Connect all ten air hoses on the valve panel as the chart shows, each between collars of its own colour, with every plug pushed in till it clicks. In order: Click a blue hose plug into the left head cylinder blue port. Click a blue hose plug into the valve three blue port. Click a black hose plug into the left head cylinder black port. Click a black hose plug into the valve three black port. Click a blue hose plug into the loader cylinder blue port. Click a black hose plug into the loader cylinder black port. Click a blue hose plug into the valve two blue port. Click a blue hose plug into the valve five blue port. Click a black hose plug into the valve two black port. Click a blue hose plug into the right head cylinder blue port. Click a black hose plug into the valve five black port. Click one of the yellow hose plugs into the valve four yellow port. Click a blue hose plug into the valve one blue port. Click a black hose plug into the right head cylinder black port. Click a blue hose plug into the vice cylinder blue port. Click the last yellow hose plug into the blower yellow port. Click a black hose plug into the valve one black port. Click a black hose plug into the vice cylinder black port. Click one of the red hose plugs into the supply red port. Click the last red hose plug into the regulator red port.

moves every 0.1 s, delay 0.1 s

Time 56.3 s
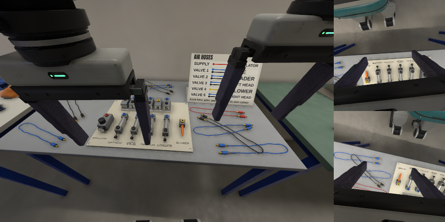C544 R546551297500600500400500499128e612517282 L473559287500600500400500499128e405522293 E499544

hold
R500497500 L500497500
R500490500e500491500 L500490500e500491500
R500483500e500482500 L500483500e500483500
R500480500e500479500 L500481500e500479500
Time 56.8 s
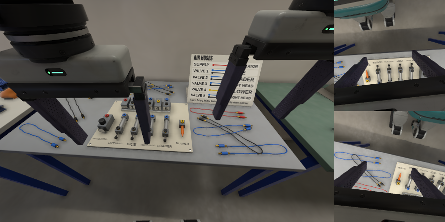C544 R546551297500600500400500499128e612517282 L473558287500600500400500499128e405522293 E499544

R500484500e501482500 L500484500e499482500
R500491500 L500490500
hold
hold
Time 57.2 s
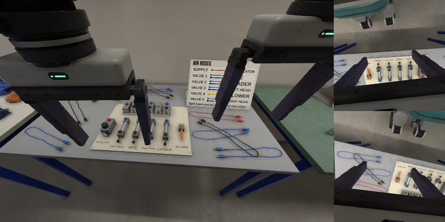C544 R546551297500600500400500499128e612517282 L473559286500600500400500499128e405522293 E499544

hold
hold
R491501488492503507460e506498494
R481501475484506515460e511502490
R473495464476509521460e514512491
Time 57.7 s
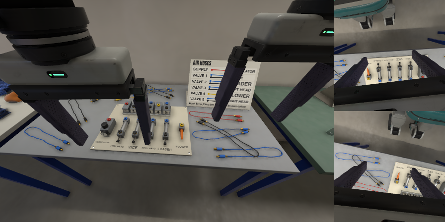C544 R543552293492599492400492502128e614517279 L473559287500600500400500499128e405522293 E499544

R468485457469512525500
R469471459466515525460
R472459465464515524460
R477448474462515524460
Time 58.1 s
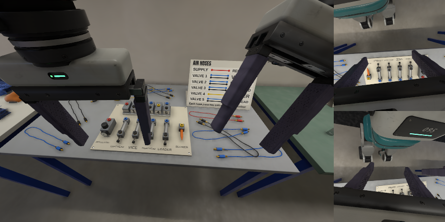C544 R530543276454577456412465532073e621526275 L473559287500600500400500499128e405522293 E499544

R484439484460516522464 L502500499499499499460
R492433496459515520500 L510500495495494493460e493501496
R499430506459514520500 L519499491490488486460e487507494
R506432517459513518500 L529494488483482480500e485516495
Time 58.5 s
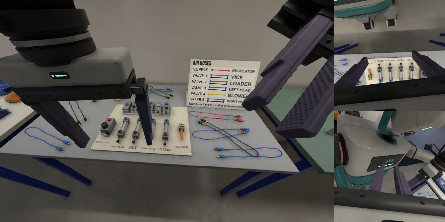C544 R524515271424524440435471570027e627534268 L476559285508600495401507492118e402523292 E499544

R514436527460511517500 L538487487478477475460e480522493
R523439538458510517500 L539478491475474473460
R530442546457509517500 L535470497473473474460
R536450552458507517500 L531463506472472475478
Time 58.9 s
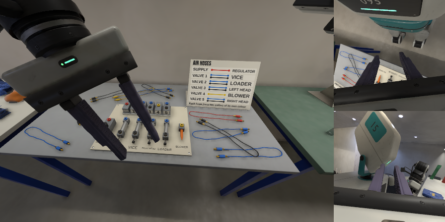C544 R532487285416468457452508587027e632539259 L492551280549583473419532451038e393533288 E499544

R541459556459506517500 L526458515471472475500
R548469562458504517500 L518454523470473476500
R554478567457503518500 L511452531470474477500
R559489569457502520500 L503453539471475477500
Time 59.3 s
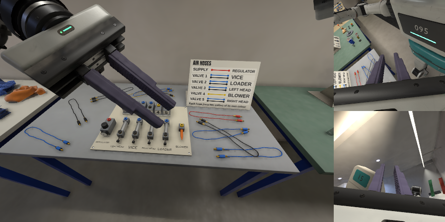C544 R551471311427432496451549572027e636542250 L502532288585545473460522411027e385542281 E499544

R562500568457501521500 L494455544471476477500e480512477
R562512564458500522500 L484456551470476477500
R562522560459500523500 L475459558469476476500
R559533555461499523500 L465463563469476475500
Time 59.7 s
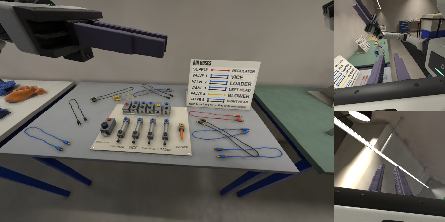C544 R578473340450425544432565534027e638542241 L498512310600504497498484401027e377547272 E499544

R555542548462499522500 L455469565470476474500
R551555541461501518500 L446477564474477475500
R546563533463503514500 L444485558478478478500
R532548520474504508500 L460493539486484485500
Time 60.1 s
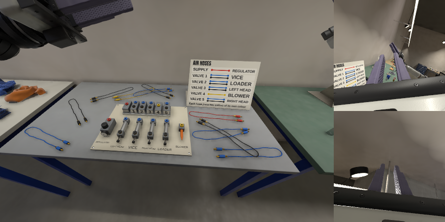C544 R602494360470451582414551499027e639541231 L476500338589475537516440421027e371550261 E499544

R517526509486503503500 L479498519493492493500
R510516504491502501500 L487499510497495496500
R509515503492502501500e500502496 L488499509498495496500
R509515502493502500500e500502496 L488500509497495497500
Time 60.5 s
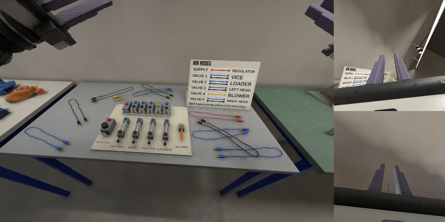C544 R609506364476469592411544491027e639540229 L466499347580469552518430431027e370550258 E499544

R509515502493502500500e500500496 L487500510497496497500
R509515502493502501500e500499497 L487499509498496496500
R509515503493502501500e500499498 L487500510497495496500
R510516503493502501500e500497498 L487500509497496497500
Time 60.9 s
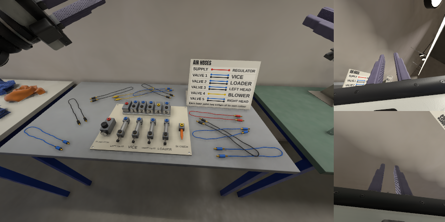C544 R613512365479479595410542489027e639539227 L460498352574467558518426435027e369549257 E499544

R510516502492502501500e500494497 L487500509497496497500
R519532500484505502500 L467501518494490491500
R536557496473510504500 L437502531490482484500
R545570488467515507500e498484487 L419504533489478481500e497501489
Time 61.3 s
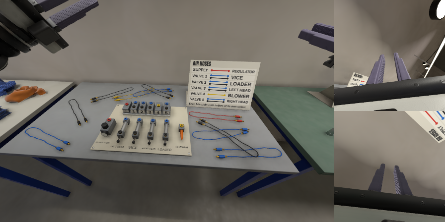C544 R621527365485499599408537487027e638538224 L447499359562465570517419444027e367551252 E499544

R546571479465518510500 L416505527491477480500e495507482
R538574470462521516500 L414507519493477479500
R521564465468520523500 L413507511494478478500
R505559460471520527500 L414515506492480473500
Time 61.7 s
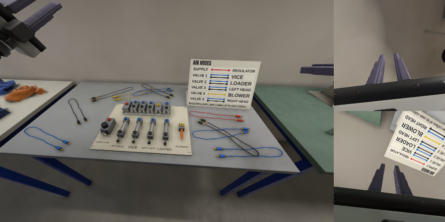C544 R638556355506548588401513500027e638532221 L410501370523462590506408460027e365553244 E499544

R495554454471521528500 L416525503490482466500
R487549448470522527500 L422536499488484462500
R481543444469522526500 L431544495487486461500
R476535438468522525500 L438554489487485460500
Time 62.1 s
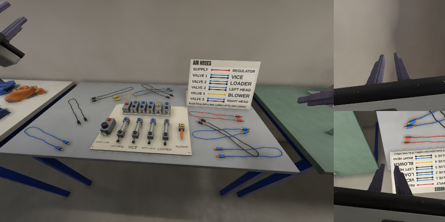C544 R635580333502583556409478535027e637531221 L374514370483478596466410473027e363548236 E499544

R471527432466522523500e501503503 L443564483486483459500
R468516428464521520500 L452567476485482460500
R467506426463520518500 L462567471485482462500
R471498435467516514500 L473568463484481463500e501482489
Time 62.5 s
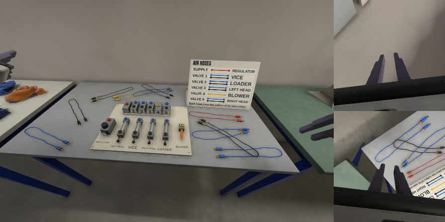C544 R621590298480598505439484578027e637530221 L349546360455523586421444474027e363537229 E499544

R478493451475511510500 L482570455483480463500e502483490
R487494470484506506500 L493568448482479463500e502486490
R495497488 L504564443480478464500e502488491
L517556439479478465500e502489493
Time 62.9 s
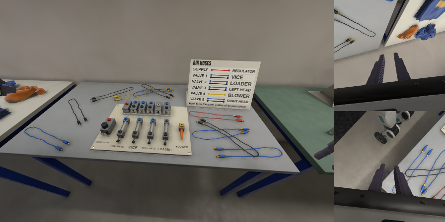C544 R615587284471594483449500586027e637530221 L344572341455563563412479458027e364529224 E499544

L527548436479479466500
L524530453484485476500
L512512480492493489500
hold
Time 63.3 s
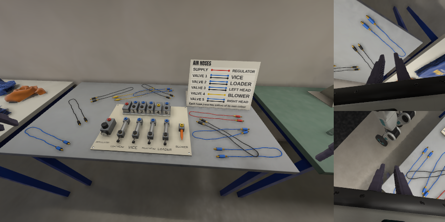C544 R615588284471594483449500586027e637530221 L353589318474591534421501438027e365526221 E499544

hold
L504501495498499498500
L523508469489491486500
L544513441479483473500
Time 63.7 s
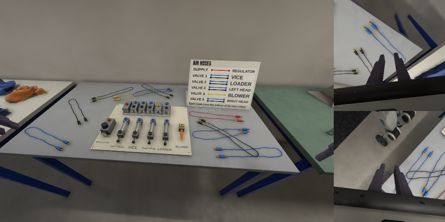C544 R615588284471594483449500586027e637530221 L358591312482595524426504433027e365526221 E499544

L557504431474480469500
L561492434473482470500
L549486451478487476500
L532486469485492484500
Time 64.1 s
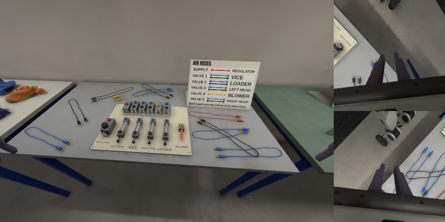C544 R615588284471594483449500586027e637530221 L381590285522597489448502415027e366522218 E499544

L516491485492496491500
L505497495
hold
hold
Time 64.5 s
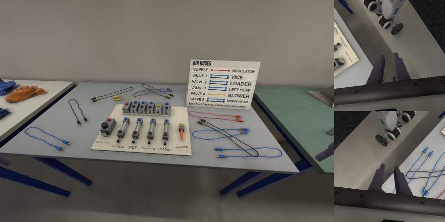C544 R615588284471594483449500586027e637530221 L385587281530594484451500413027e366522217 E499544

hold
B500500506
B500500517
B500500530
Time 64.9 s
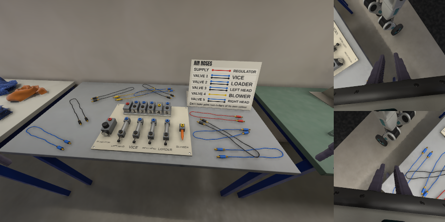C544 R615588284471594483449500586027e637530221 L385588281530594483451500413027e366522218 E499544

R499500501 B500500540
L499500499 B500500550
B500500559
R499500500 B500500566
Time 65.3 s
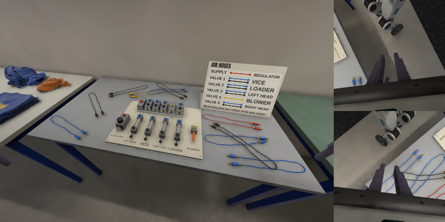C544 R614588284471594483449500586027e637530221 L385588281530594483451500413027e366521217 E499544

B500500570
B500500573
B500500575
L500500499 B500500574
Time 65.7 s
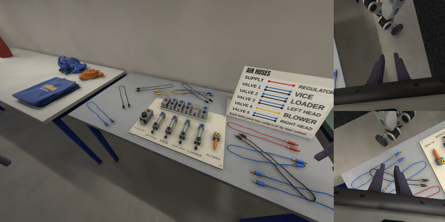C544 R614588285471594483449500586027e637530221 L385588281530594483451500413027e366521217 E499544

B500500571
L500500500 B500500566
B500500560
B500500552
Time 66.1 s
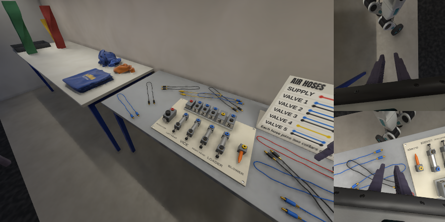C544 R614588284471594483449500586027e637530221 L385588281530594484451500413027e366521217 E499544

B500500542
R501500500500500500500 B500500532
L501500501 B500500520
B501500509
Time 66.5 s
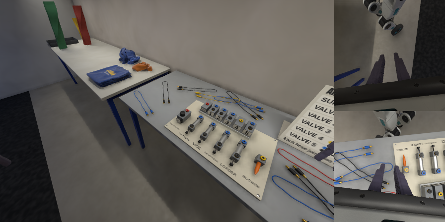C544 R614588284471594482449500586027e637530222 L385588281530594484451500413027e366521217 E499544

R501500499 B507500501
B519500499
L500500502 B534500499
L500501503 B546500500
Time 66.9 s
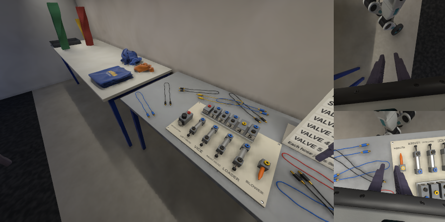C544 R615588284471594483449500586027e637530219 L385587282530594484451500413027e366522215 E499544

B553500500
B556500500
B556500500
B550500500
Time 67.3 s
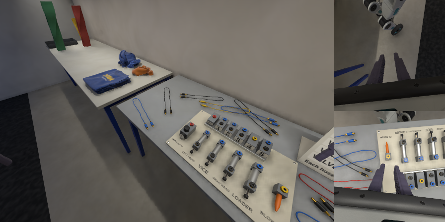C544 R615588284471594483449500586027e637530221 L385588281530594483451500413027e366522218 E499544

B541500500
B529500500
B514500500
B503500497
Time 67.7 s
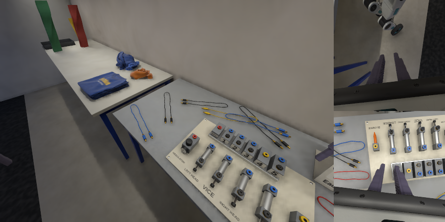C544 R615588284471594482449500586027e637530220 L385588281530594483451500413027e366522217 E499544

B499500489
B500500478
B501500467
R500500500 L501500501 B503500457
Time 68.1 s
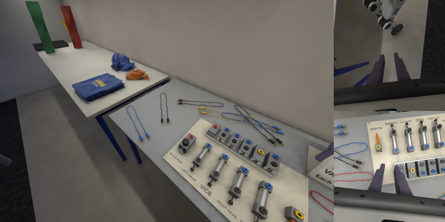C544 R615588284471594482449500586027e637530221 L386588281530594483451500413027e366522217 E499544

B504500448
L500500501 B504500441
B503500435
R501500499 B504500430
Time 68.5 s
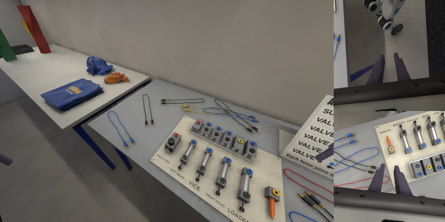C544 R615587284471594483449500586027e637530221 L386588282530594483451500413027e366522218 E499544

L501500500 B504500426
B504499424
B504499424
B504500425
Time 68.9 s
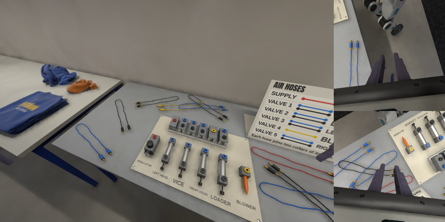C544 R615587284471594483449500586027e637530221 L386588282530594483451500413027e366522218 E499544

B504500428
B504500433
B503500439
B502500446
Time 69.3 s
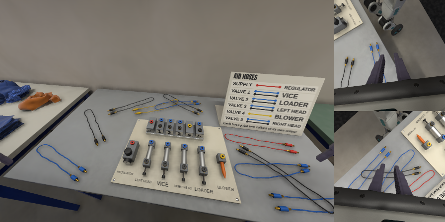C544 R615588284471594483449500586027e637530220 L386588282530594483451500413027e366522218 E499544

B502500454
R499500500 L499500499 B502500464
B502500474
B501500485
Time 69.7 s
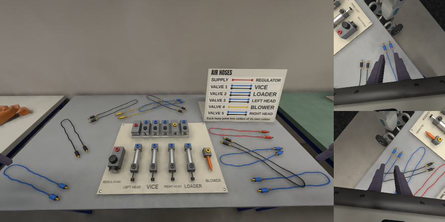C544 R615588284471594483449500586027e637530221 L386588282530594483451500413027e366522218 E499544

R500500501
L499500499
hold
hold
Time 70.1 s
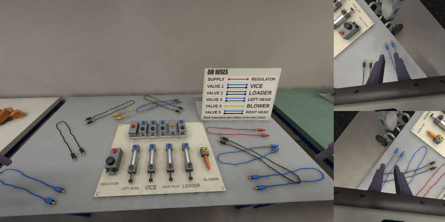C544 R615588284471594483449500586027e637530221 L385588281530594483451500413027e366522218 E499544

L500506498499498497500
L499514496498496494500
L498525493497494490500
L499534490495491486500
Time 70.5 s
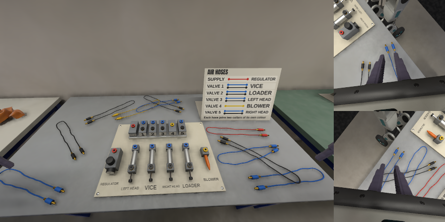C544 R615588284471594483449500586027e637530221 L385594280539590482456502410027e366522217 E499544

L499540489494490484500
L498543488493490484500
L498540490494491486500
L499533492495494489500
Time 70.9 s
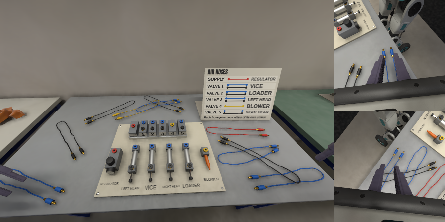C544 R615587284471594483449500586027e637530221 L384614274565574482472501404027e364530222 E499544

L500523495497496494500
L500514497498498497500
L499506499
hold
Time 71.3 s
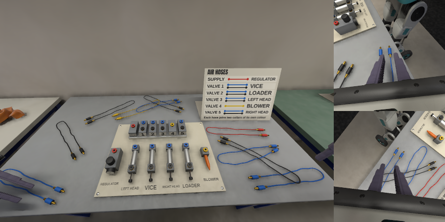C544 R615588284471594483449500586027e637530221 L384619273569570482474500403027e363535225 E499544

hold
hold
L505504499
L511508497
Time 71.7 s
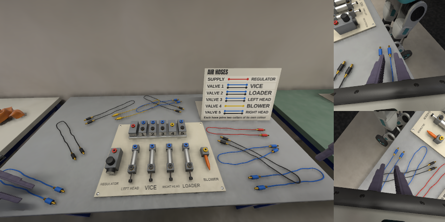C544 R615588284471594483449500586027e637530221 L385620273568571482474500403027e363535225 E499544

L517512495
L521516494
L520517495
L515515496
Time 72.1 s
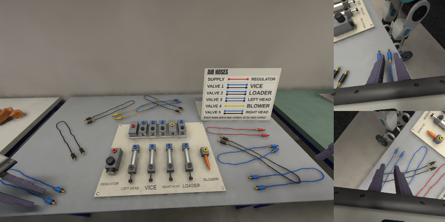C544 R615588284471594483449500586027e637530221 L393626271568571482474500403027e363534225 E499544

L509513497
L504511499501499501500
L501509500
L501506500500500500500
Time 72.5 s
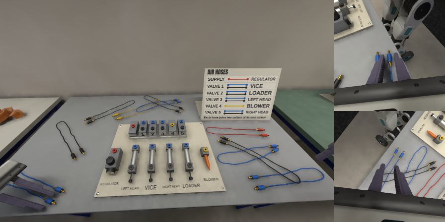C544 R615588284471594483449500586027e637530221 L396631270568571483475500403027e363535225 E499544

hold
hold
L501502500500500500473
hold
hold
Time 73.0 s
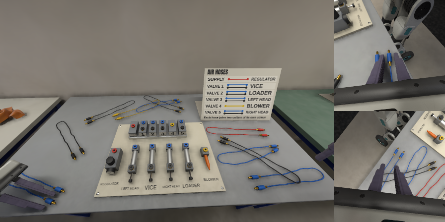C544 R615588284471594483449500586027e637530221 L396632270568571482475500403022e363536226 E499544

hold
hold
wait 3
L500495500
L500486500501500500500
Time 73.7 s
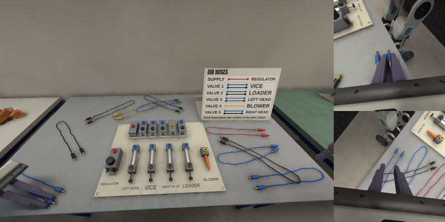C544 R615588284471594483449500586027e637530221 L396632270568571482475500403012e363535225 E499544

L501473501504502500500
L504463503508506499500
L508453505515511498500
L512447508521514497500
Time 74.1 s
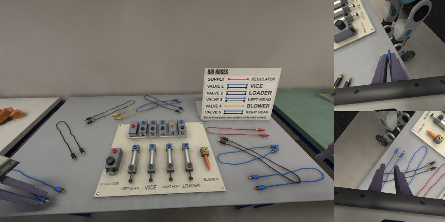C544 R615587284471594483449500586027e637530221 L398615271567573486466513407012e365525219 E499544

L517446512525517497500
L522448515528520497500
L528453519529521498500
L533458522529522499500
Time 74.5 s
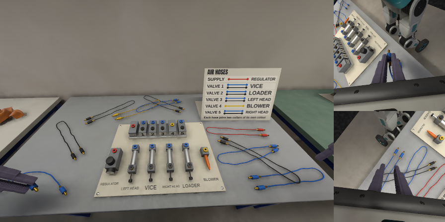C544 R615588284471594483449500586027e637530221 L406595277567574496445545429012e369518209 E499544

L537466526530522500500
L541474529530521501500
L544484531530521502500
L545492532530521503500
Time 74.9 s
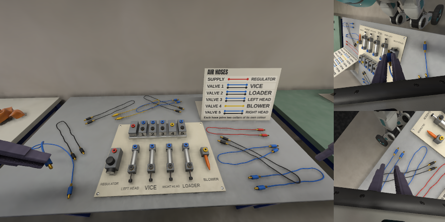C544 R615588284471594483449500586027e637530221 L423581289566575508428565478012e367525211 E499544

L546500532530521504500
L545508532530521506500
L544516532529521508500
L542523530529521508500
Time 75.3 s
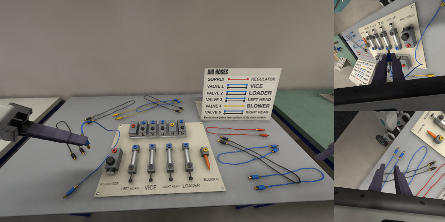C544 R615588284471594483449500586027e637530221 L443582302564574520424556533012e363538227 E499544

L538530527529520509500
L533536524529519510500
L526540519526518511500
L519542514522515510500
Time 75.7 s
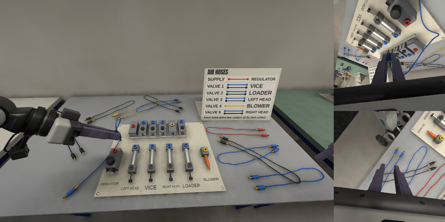C544 R615588284471594483449500586027e637530221 L460596314562572532436522574012e365552241 E499544

L512540509515511507500
L505535504509506505500
L501526501
L500516500
